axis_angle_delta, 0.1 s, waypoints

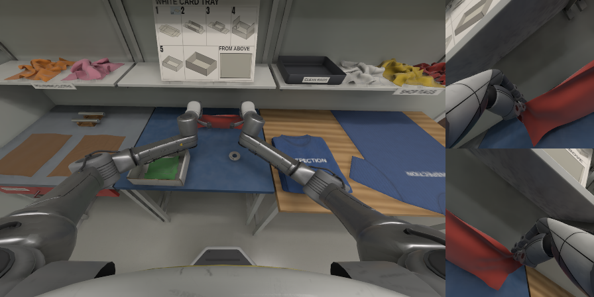R 803 -109 120, 57 0 -82, 82 0 57, 0, tips 18 45 134, 27 54 136, 3 53 135, -11 51 131. L 803 127 121, 57 0 -82, -82 0 -57, 0, tips 18 -47 133, 23 -58 136, 6 -56 134, -11 -51 132. Base. Head 0 50. Camera 134 0 631, 64 0 -77, 0 -100 0

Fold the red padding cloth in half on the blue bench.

right position: -2.4 -0.1 -2.0; rotation: 0.03 1.00 0.01 2.8; thumb: 0.4 3.1 -1.5; index: -0.7 -2.0 -0.9; middle: 0.2 -1.0 -0.6; ring: 0.0 0.1 0.0
left position: -2.3 -0.1 -2.0; rotation: 0.44 -0.90 0.01 1.2; thumb: 0.3 -2.7 -1.3; index: -0.3 2.2 -1.0; middle: 0.0 0.8 -0.4; ring: 0.0 0.0 0.0
base: 0.0 -0.1 0.0
head: 1.0 -0.2
